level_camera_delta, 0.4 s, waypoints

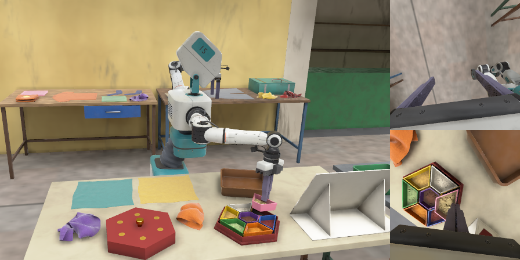R 324 713 1342, -6 100 -6, 74 8 67, 2. L 161 521 2517, 0 100 0, 21 0 -98, 128. Base. Camera 1606, 1 30 95, 100 -4 0

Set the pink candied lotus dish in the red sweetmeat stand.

R500511500500499500498 L500500500
